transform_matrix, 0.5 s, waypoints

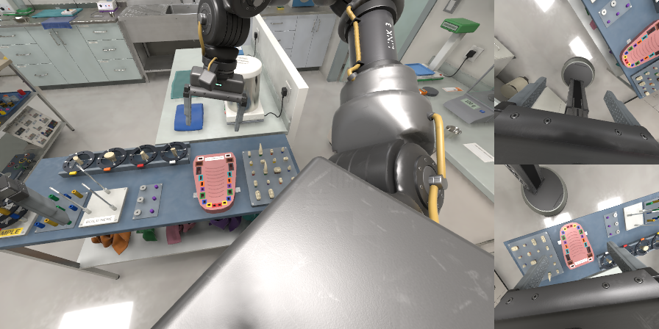R 423 -270 411, 5 25 -97, 66 72 22, 110. L 371 112 463, 0 0 -100, 0 -100 0, 110. Base. Head -47 52. Camera 102 -55 716, 43 -45 -78, -73 -69 0
right matrix: -0.750 0.660 0.048 0.423 0.648 0.719 0.251 -0.270 0.132 0.220 -0.967 0.411; gripper: 0.110
left matrix: 1.000 0.001 0.001 0.371 0.001 -1.000 -0.001 0.112 0.001 0.001 -1.000 0.463; gripper: 0.110
base: 0.000 0.000 0.000
head: -0.813 0.901

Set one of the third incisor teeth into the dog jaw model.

right matrix: 0.156 0.982 0.110 0.419 0.971 -0.173 0.164 -0.455 0.180 0.081 -0.980 0.234
left matrix: 1.000 0.002 0.000 0.371 0.002 -1.000 0.000 0.112 0.000 0.000 -1.000 0.463
